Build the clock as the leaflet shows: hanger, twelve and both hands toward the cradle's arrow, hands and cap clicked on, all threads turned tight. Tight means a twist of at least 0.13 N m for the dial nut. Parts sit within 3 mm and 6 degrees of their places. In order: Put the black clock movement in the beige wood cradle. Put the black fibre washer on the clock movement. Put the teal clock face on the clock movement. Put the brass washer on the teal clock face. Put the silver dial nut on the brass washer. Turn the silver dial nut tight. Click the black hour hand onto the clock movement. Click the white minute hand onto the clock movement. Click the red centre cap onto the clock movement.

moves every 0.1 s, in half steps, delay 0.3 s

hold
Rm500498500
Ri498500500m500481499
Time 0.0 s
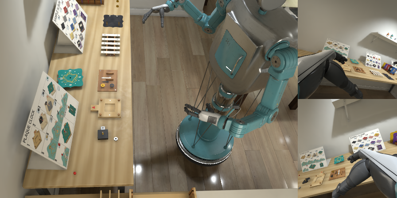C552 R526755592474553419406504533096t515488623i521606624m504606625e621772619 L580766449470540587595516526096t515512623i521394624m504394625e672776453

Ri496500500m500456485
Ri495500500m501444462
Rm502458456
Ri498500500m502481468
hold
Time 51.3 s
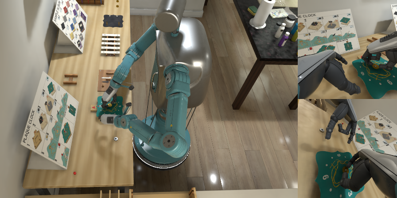C552 R468825486500600501427501432010t517529607i518562608m506545564e500797571 L470817459497584554600500505050t515501625i515406626m506466576e545751387

R500508500t501504497i500496499
hold
hold
hold
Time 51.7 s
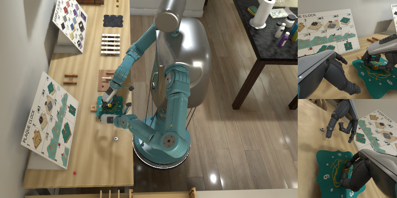C552 R467827486500600501427501432010t517529607i518562608m506545564e501797572 L470817459497584554600500505050t515501625i515406626m506466576e545751387

Rt500501499i501497499
Rt500500501i500499500
Rt500499500i500501500
Rt500498500i500502499
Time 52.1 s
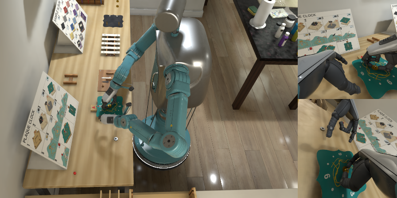C552 R468827486500600501427501432009t518530606i517563609m506545564e501798572 L470817459497584554600500505050t515501625i515406626m506466576e545751387

Rt500497500i500504500m500500501
Rt499496500i499505499m500499505
Rm500500506
Rt499499500m500500506
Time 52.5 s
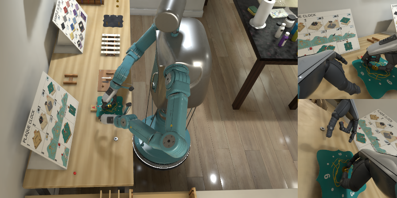C552 R468827486500600501427501432011t518528607i518564609m506545564e501798572 L470817459497584554600500505050t515501625i515406626m506466576e545751387

Rm500500505
Rm500499504
hold
hold
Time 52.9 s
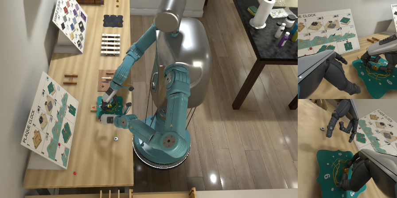C552 R468827486500600501427501432016t517525607i517569608m506544571e501798572 L470817459497584554600500505050t515501625i515406626m506466576e545751387

R499474504m500500501e487490503 L508504483488500499500t500495500i500505499m501491498
R500450510496502499500 L518508467476500498500t500492496i500511490
R498454524482514489500 L524512452467500498500t500489489i500512486
R496474540468528480500 L528514445461500499500t501488483i501511484
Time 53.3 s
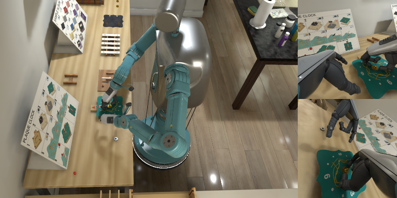C552 R468827487501600501427501432015t517526607i517569608m506543574e501798572 L470817458497584554600500505050t515501625i515406626m506466576e545751387

R494486550461536474500 L529516441455500497500t501491486i501509491
R495490554459536474500 L529516441455500497500t501489491i501510495
R496492557458536477500e551526568 L528518443457500498500t499496499i499499500
R497492555457536481500e557522571 L524522452464500497500t500492497i501507497m500500498
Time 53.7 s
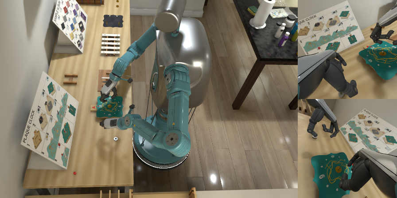C552 R467818492509598484418498442015t517526607i517569608m506543574e502799577 L475820447498595530600500506032t516487612i516422610m507457574e547745386

R499494555456534485500e573522565 L517524471478500497500t500497499i500503500m500499500
R501494556454534487500 L511524488490500498500
R501496554453536489500 L507516498t501499500i500500501
R501500548457534490500 Lt500499500i500503499
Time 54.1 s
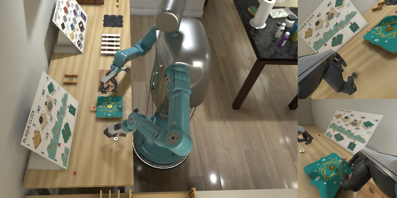C552 R467816503516585450406498467015t517526607i517569608m506543574e513805592 L481825435500600502600500506020t516478607i517429607m507457573e549743386

R501512531471522493500 Lt500493498i501508497m500500498
R501524515486510499500 Lt500499500i500501500m500500501
R499520504 Li499497501
Lt500503501
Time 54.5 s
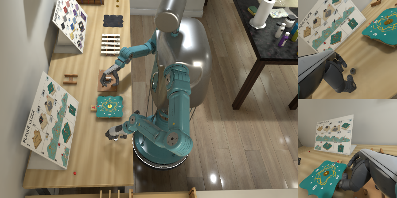C552 R467814513506564423400500491015t517526607i517569608m506543574e533808602 L482827434500600500600500506017t517476606i517432607m507456574e548744386

L500500500
Li500499500
hold
L498500501500500502500
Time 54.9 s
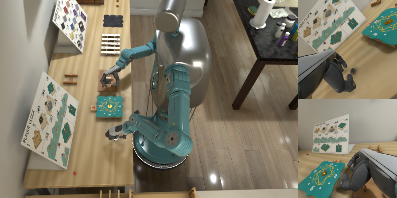C552 R466817513504561421400499494015t517526607i517569608m506543574e538809604 L482827434500600500600500506017t517475606i517431608m507456575e548744386

L495502503
L497508505501498502500
L497514505
L497520503500500502500
L498524501
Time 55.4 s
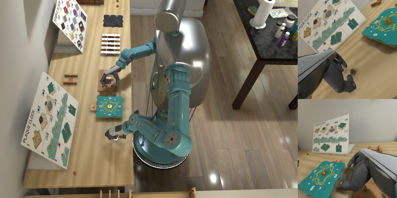C552 R466817513504561421400499494015t517526607i517569608m506543574e538809604 L481828434499600500600501506018t517476606i517430608m507456575e548745386

L500520500
L502514500
L500506500
hold
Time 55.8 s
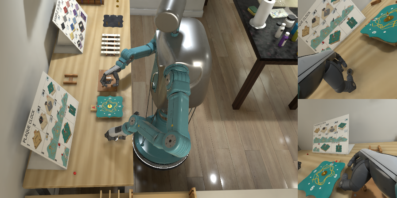C552 R466817513504561421400499494015t517526607i517569608m506543574e538809604 L481832435498600500600502506018t517476606i517430608m507456575e548749386

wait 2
L500502500
L500504500
L500506500
hold
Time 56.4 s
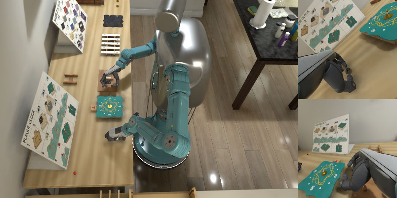C552 R466817513504561421400499494015t517526607i517569608m506543574e538809604 L481833435498600500600502506018t517476606i517430608m507456575e547750387

L500502500
hold
hold
hold
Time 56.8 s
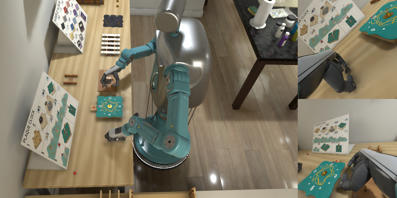C552 R466817513504561421400499494015t517526607i517569608m506543574e538809604 L481834435498600500600502506018t517476606i517430608m507456575e547751387

L500502500500502498500
L500504500
hold
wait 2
L500500500500500498500t501495501i501504501
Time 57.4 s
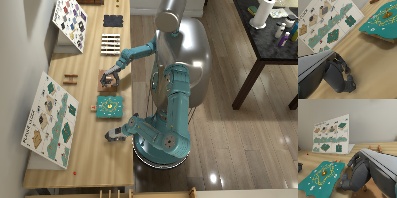C552 R466817513504561421400499494015t517526607i517569608m506543574e538809604 L481834435499600500600501505017t517476606i517431607m507456575e547751387

L500498500499498498500
Li500505500
Lt500498500i500505500
L500502500t500499499i500505500
Lt500498499i501505500
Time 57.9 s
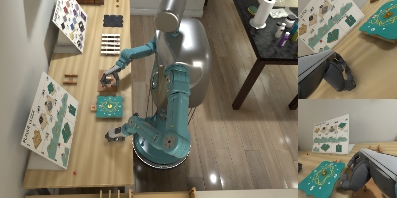C552 R466817513504561421400499494015t517526607i517569608m506543574e538809604 L481834435500600500600500506012t517472607i518434608m507456575e547751387

Lt500501500i500501500
Lt500499499i500502499m500500499
Lt500496498i500504498m500500497
Lt500494497i501505497
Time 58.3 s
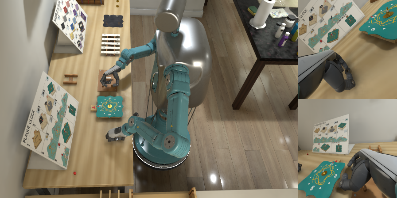C552 R466817513504561421400499494015t517526607i517569608m506543574e538809604 L481834435500600500600500506009t518471607i518439608m507456575e547751387

Lm500500497
Lt500494498i501507497m500500497
Rt500497499i500502499 L500500500m500500497
Rt499492500i499508499 L500496500t500495498m500500497
Rt498487505i498513505 L500490502m500500497
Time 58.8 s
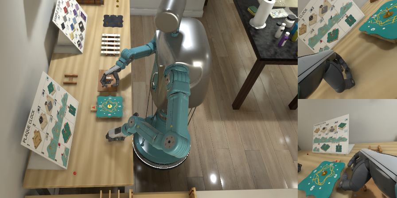C552 R466817513504561421400499494015t517526607i517569608m506543574e538809604 L481834435500600500600500506007t518469606i518438607m507456572e547751387

Rt497485512i498516514 L492468508
Rt499485516i499516517 L482450522500498500500m500500497
Rt501486513i501509511 L468454556500492500500
Rt503491506i501504504 L457468590500486500500m500500497
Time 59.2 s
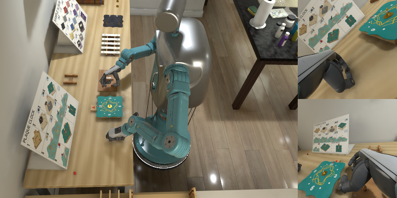C552 R466817513504561421400499494026t516519608i516576609m506543574e538809604 L481833435500600500600500506007t518469606i518438608m507456568e547751387

Rt501496502i500502501 L459476607500484498500
Rt501498500 L467476609500484500500e414614574
Rt498499500 L482476609500484500500e413598588
L492478609500484500500e416586601
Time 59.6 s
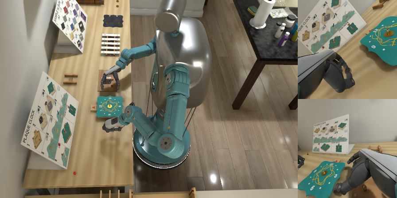C552 R466817513504561421400499494052t516501624i515592625m506543574e538809604 L474824446500600500599500512007t518469606i518438608m507456565e541761390

L494478610500484500500e417572612
L491480603498486500500
L496500569498490500500
L498520533
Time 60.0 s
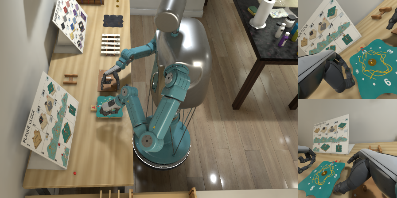C552 R466817513504561421400499494054t515499624i515594626m506543574e538809604 L470819470500600501597499524006t518468606i518438608m507456564e522783408

L502518509
R500500500
L500502500
hold
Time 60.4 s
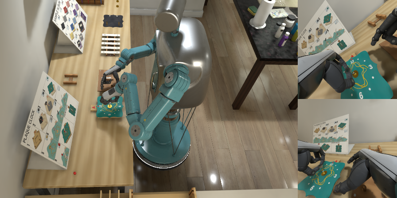C552 R466817514504561421400499494054t515499624i515594626m506543574e538809604 L469819485501600500595500531006t518468606i518438608m507456564e512791425

hold
L500504500
L498508500
L498512500
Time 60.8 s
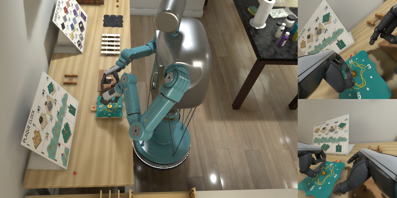C552 R466817514504561421400499494054t515499624i515594626m506543574e538809604 L469820485500600500595500531006t518468606i518438608m507456564e513792425

L500512500
L500512498
L500510498
L500508500
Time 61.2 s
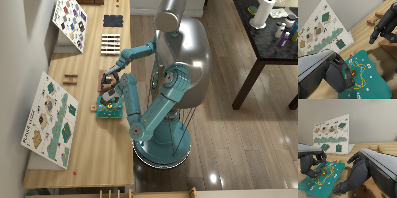C552 R466817514504561421400499494054t515499624i515594626m506543574e538809604 L468822485500600500595500531006t518468606i518438608m507456564e513792425

L500506502
L500506502
L500506500
L500506500
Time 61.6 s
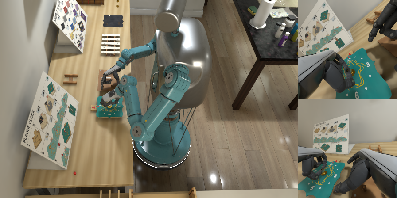C552 R466817514504561421400499494054t515499624i515594626m506543574e538809604 L468824485500600500595500531006t518468606i518438608m507456564e514792425

L500506500
L500504500
L500504500
L500506500t499496499i501508496m500499499
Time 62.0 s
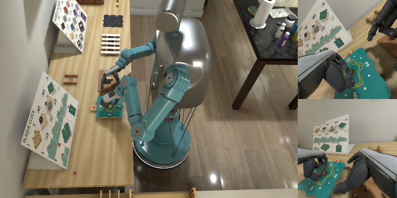C552 R466817514504561421400499494054t515499624i515594626m506543574e538809604 L468825485500600500595500531006t518468606i518438608m507456564e515793425

L500506500
hold
hold
Rm499498500
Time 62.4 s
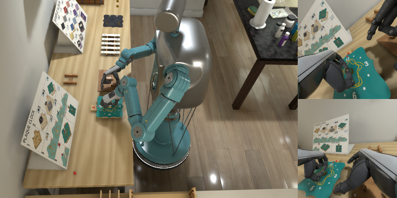C552 R466817514504561421400499494054t515499624i515594626m506543574e538809604 L468826485500600500595500531007t518469606i518438608m507456563e515793425

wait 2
Rm500498500
hold
Rm500498500
Rm500498500
hold
Rm500498500
hold
Rm500498500
hold
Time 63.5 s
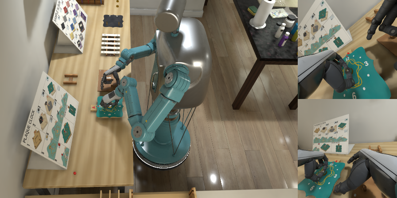C552 R466817514504561421400499494052t515499624i515594626m505538575e538809604 L468826485500600500595500531007t518469607i518439608m507455563e515793425

R500500498m500498500 L500502500500506500500
R502504484498500500500 L500502500500542500500
R502510466494502499500 L498502500500582500500e511444420
R502516449492502498500m500499501 L498502500500600500500
R501520445492500498500 L500502500500604500500
R501520461494500499500 L500502500502604499500
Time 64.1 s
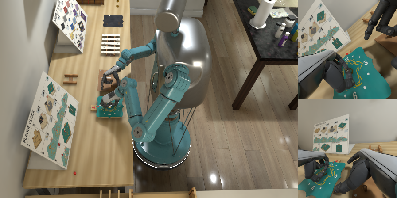C552 R467818512505561421400499494050t515499624i515594626m505536575e538809603 L468826485500600500598500519007t518469607i518439608m507455563e516791421

R501518480 L502502500502604499500
R501516494 L502502500500600498500e471428474
R500514500 L501502502500596498500e447418491
R500512500 L500500500502590500500e443428505
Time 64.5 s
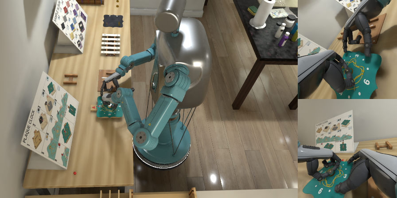C552 R467821502505557418400500494050t515499624i515594626m505535576e539811594 L468827486500600499585499447007t518469607i518439608m507455563e518776406

R500510500 L497500497502584500500
R500510500 L498500500500586500500
L498500500500594500500
L498500501500602500500
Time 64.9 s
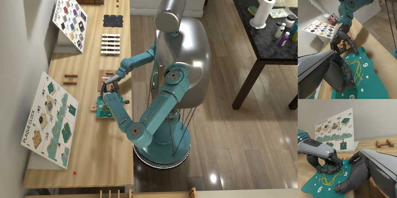C552 R467824501505556417400500495050t516499624i515594626m505535576e540811593 L468827486500600499529499404007t517469607i518439608m507455563e509761403

L500500502500604500500
L500500502500604500500e441500574
L500500500500604500500
R502508499500500498500 L500500500498604500500
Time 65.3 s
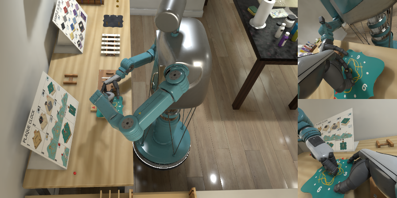C552 R467824501504556417400500495050t517499624i516594626m505535576e540811594 L468827486499600500462499408007t517469607i518439608m507455563e499761412

L502500500498604501500e454484579
L500500500498588501500
L500500500498548501500
hold
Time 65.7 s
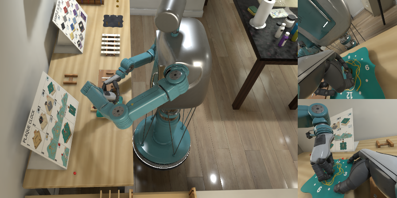C552 R467824501504556417400500495051t517499624i516594626m505535576e540811594 L468827486500600501408500460007t517469607i518439608m507455563e488761428

hold
R500508500 L498498500500508500500t500496498i501506497
L499496498500514500500t500498499i501503499
L500496498498498500500t500501500i500499500
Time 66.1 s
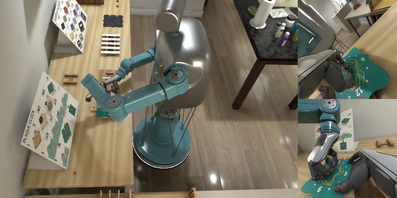C552 R467824501504555417400500495050t517499624i516594626m505535576e540811594 L469827486499600501400499499007t518469607i518439608m507455563e483759436

L500498500498472500500e504496484
L498500500500436500500t500502500i500498499
L498500500502408500500t500502500i500498500
L499500498502394500500t500502500e544504420
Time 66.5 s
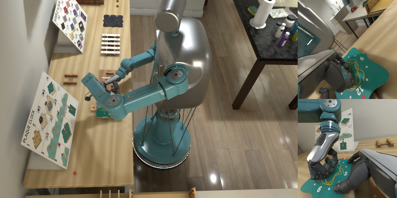C552 R467824501504555417400500495050t517499624i516594626m505535576e540811594 L469826486500600500400500502008t518469607i518439608m507455563e483759436

L499500498500390500500t500502500
L496500499500388500500t500500499i500499500m500501502
L496502499502390500500m500501505e560494424
L499500498504398501500m500502507
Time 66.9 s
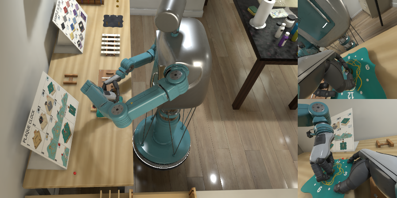C552 R467824501504555417400500495051t517499624i516594626m505535576e540811594 L468826486499600500416499445011t518472607i518436608m507455563e489759424

L499500498502404500500t500499500m500501507
L500500498502410500500m500500505
L502500500502414500500m500500504e546520470
L502500500502414500500e556556483
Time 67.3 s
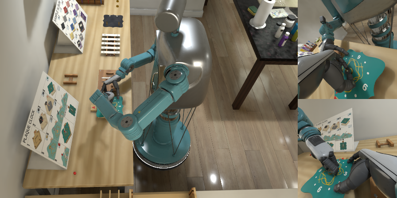C552 R467824501504555417400500495050t517499624i516594626m505535576e540811594 L468826486500600499481499402011t518472606i518435608m507456567e501758409

L500502500502408500500e561582496
L499500498500398500500m500500501
L499500498500392500500
L497500497500390502500
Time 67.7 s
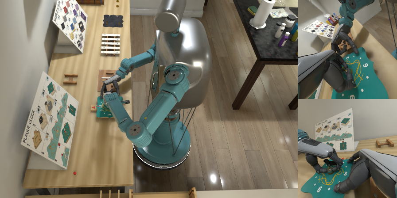C552 R467824501504555417400500495050t517499624i516594626m505535576e540811594 L468826486500600499544499410011t518472607i518435608m507457573e511763402

L499500498500388502500
L500500498500392502500
L502500500498430500500
L502502500498472500500
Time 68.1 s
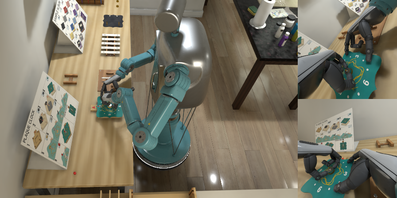C552 R467824501504555417400500495050t517499624i516594626m505535576e540811594 L468826485501600500594500467010t518471607i518435608m507457574e517779408

hold
hold
hold
hold
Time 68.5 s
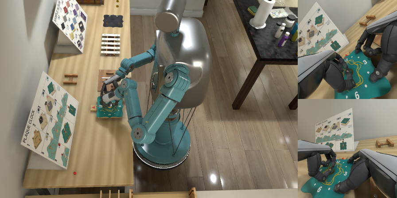C552 R467824501504555417400500495050t517499624i516594626m505535576e540811594 L468826485499600501598500518010t518471607i518435608m507457574e516790420

L500500500499508498500t500495500i500505500
L500500500499516498500
L500500500498520500500i500505500
L500502500498528500500t500498498i501503498
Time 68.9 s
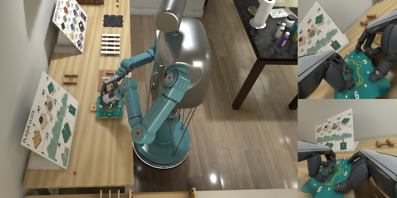C552 R467824501504555417400500495050t517499624i516594626m505535576e540811594 L468826485500600500598500518010t518471607i518435608m507457574e515790420

L498502500500558498500t501491495i502509494m500500498
L498502500500588498500t501485491i503515490m500500497e509434428
L500500500502604499500t501484491i503516490m500500497
L500500500502606499500t501483491i504517490m500500497
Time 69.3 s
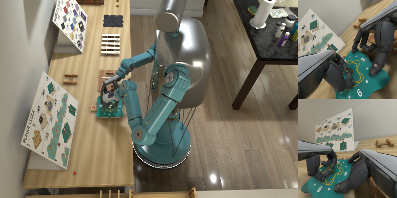C552 R467824501504555417400500495050t517499624i516594626m505535576e540811594 L468826486501600499600499497006t518469607i518438608m507457574e516787417

L501500502502604499500m500500497e479426468
L501500502502600499500t501484492i503517491m500500497e454416485
L500502500502592499500i504516491m500500497e447424499
L500502500502584499500
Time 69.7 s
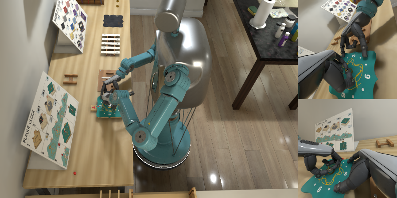C552 R467824501504555417400500495051t517499624i516594626m505535576e540811594 L468826486501600498571498430006t519468606i518438608m507457570e516773404

L500502500500584498500t500485492i503515491m500500497
L500500500500594500500m500500497
L501500502502604500500t500486493
L501500502502608499500m500499498
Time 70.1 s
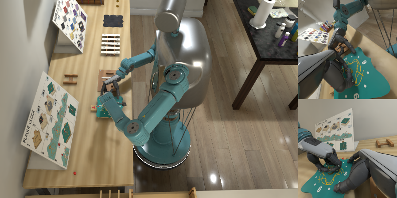C552 R467824501504555417400500495050t517499624i516594626m505535576e540812594 L468826486501600499512499401006t519468606i518438608m507457567e507759404

L501500502500608498500e440502576
L501500502500606500500
L502500500500606500500
L504500501500608500500e453486581
